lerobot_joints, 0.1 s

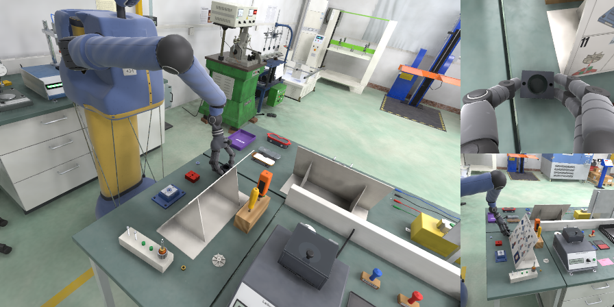R joints 106 -1 -125 110 -66 -22 -59, 717 88 38, 48 -10 -87, -20 -98 0, 61, tips 0 -42 177, 15 41 178, -15 41 178. Torso joints 702. Base. Camera 1223 -786 826, -40 72 -57, 80 57 15
{"j1.pos": 106.0, "j2.pos": -0.5, "j3.pos": -125.3, "j4.pos": 110.1, "j5.pos": -66.5, "j6.pos": -22.0, "j7.pos": -59.3, "grip.pos": 40, "thumb_x.pos": 0.0, "thumb_y.pos": -42.2, "thumb_z.pos": 177.0, "index_x.pos": 15.2, "index_y.pos": 41.2, "index_z.pos": 178.1, "middle_x.pos": -15.2, "middle_y.pos": 41.0, "middle_z.pos": 178.1, "t1.pos": 701.9, "forward.pos": 0.0, "left.pos": 0.0, "turn_left.pos": 0.0}

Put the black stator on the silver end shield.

{"j1.pos": 106.1, "j2.pos": -0.5, "j3.pos": -125.3, "j4.pos": 110.1, "j5.pos": -66.5, "j6.pos": -21.9, "j7.pos": -59.3, "grip.pos": 34, "thumb_x.pos": 0.0, "thumb_y.pos": -36.2, "thumb_z.pos": 177.0, "index_x.pos": 15.2, "index_y.pos": 36.2, "index_z.pos": 178.1, "middle_x.pos": -15.2, "middle_y.pos": 36.0, "middle_z.pos": 178.1, "t1.pos": 701.9, "forward.pos": 0.0, "left.pos": 0.0, "turn_left.pos": 0.0}
